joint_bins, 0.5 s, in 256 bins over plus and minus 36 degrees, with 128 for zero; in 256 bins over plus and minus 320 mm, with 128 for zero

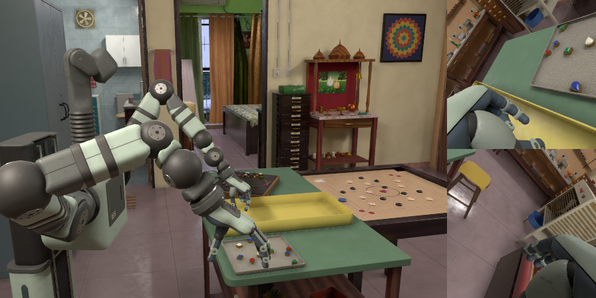R joints 163 60 42 105 70 -13 -51, 479 -362 234, 0 0 -100, 100 0 0, 81, tips 13 -10 103, 18 89 104, 3 90 105, -11 90 102. L joints 157 25 0 125 4 4 -29, 484 244 91, 1 -3 -100, -98 20 -1, 13, tips 13 -21 105, 13 -57 106, 5 -37 62, -9 -34 55. Torso joints 621. Base. Camera 487 -1018 595, -5 97 -23, 100 5 -1

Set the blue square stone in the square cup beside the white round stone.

128 128 128 128 128 128 128 255 128 128 128 128 128 128 128 128 128 128 128 128 108 68 190 125 142 140 193 40 128 128 128 128 128 128 128 128 128 128 128 128 128 128 128 128
